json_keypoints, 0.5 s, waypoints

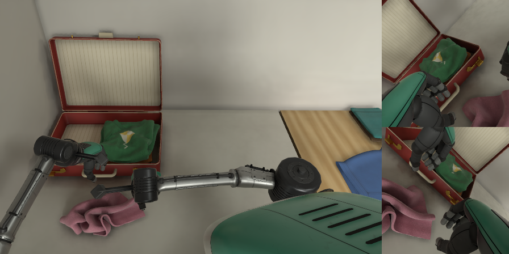R 498 219 76, 1 0 -100, 100 4 1, 25, tips 15 27 124, 21 67 125, 4 67 125, -13 68 121, -27 70 109. L 591 344 104, 1 -1 -100, -93 36 -1, 30, tips 15 -25 124, 21 -69 125, 4 -69 126, -13 -70 122, -27 -71 109. Base. Camera -8 182 769, 75 -14 -65, -15 -99 4
{"right": {"points": [497.1, 218.9, 195.8, 475.2, 218.3, 75.7, 520.6, 219.9, 76.0], "thumb": [14.6, 26.9, 124.3], "index": [20.6, 67.2, 125.0], "middle": [4.0, 67.4, 125.4], "ring": [-12.7, 67.7, 121.3], "little": [-27.4, 70.2, 109.0]}, "left": {"points": [589.5, 344.4, 223.7, 567.5, 352.6, 103.4, 613.7, 334.8, 103.9], "thumb": [15.0, -24.6, 124.2], "index": [21.0, -69.0, 125.3], "middle": [4.1, -69.3, 125.6], "ring": [-12.7, -69.7, 121.6], "little": [-27.3, -71.3, 109.5]}, "base": [0.0, 0.0, 0.000]}

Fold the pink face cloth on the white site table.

{"right": {"points": [496.4, 219.9, 191.4, 472.1, 219.3, 71.2, 522.4, 221.2, 71.6], "thumb": [14.6, 23.9, 124.3], "index": [20.6, 69.2, 125.0], "middle": [4.1, 69.4, 125.4], "ring": [-12.7, 69.7, 121.3], "little": [-27.4, 72.2, 109.0]}, "left": {"points": [589.7, 344.3, 223.7, 567.5, 352.4, 103.5, 613.5, 334.6, 103.9], "thumb": [15.1, -24.4, 124.3], "index": [20.9, -69.0, 125.3], "ring": [-12.7, -69.8, 121.6], "little": [-27.3, -71.5, 109.5]}, "base": [0.2, 0.4, 0.000]}
